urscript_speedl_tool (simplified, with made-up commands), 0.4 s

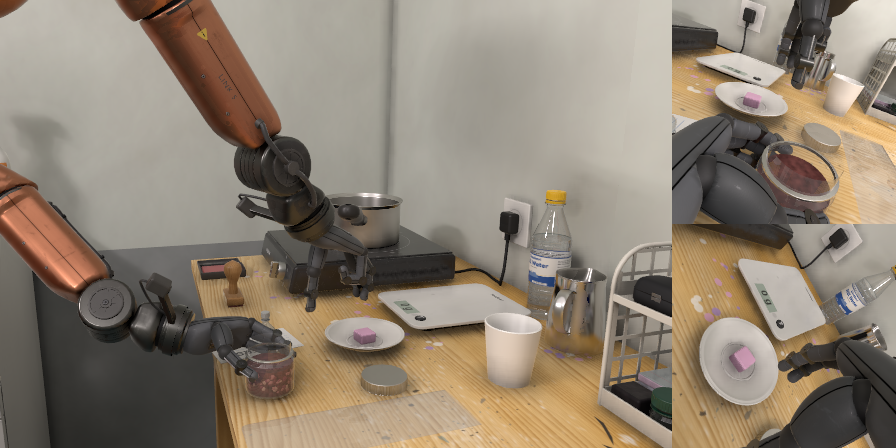R 4 263 744, 0 100 1, 79 0 61, 72, tips 13 -3 105, 20 82 105, 5 81 105, -8 34 55. L -80 327 675, 74 38 -56, -61 1 -79, 54, tips 13 -6 104, 18 -71 105, 3 -73 105, -10 -72 102. Camera 362, 0 21 98, 100 -1 0

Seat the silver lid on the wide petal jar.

right: speedl(in_tool([-0.145, 0.026, 0.060, 0.00, 0.00, 0.00]), a=5)
right: rq_move(29)
right: set_thumb([0.000, 0.000, 0.000])
right: set_index([0.000, 0.000, 0.000])
right: set_middle([0.000, 0.000, 0.000])
right: set_ring([0.000, 0.000, 0.000])
left: speedl(in_tool([0.000, 0.000, 0.000, 0.00, 0.00, 0.00]), a=5)
left: rq_move(132)
left: set_thumb([0.000, 0.000, 0.000])
left: set_index([0.000, 0.000, 0.000])
left: set_middle([0.000, 0.000, 0.000])
left: set_ring([0.000, 0.000, 0.000])
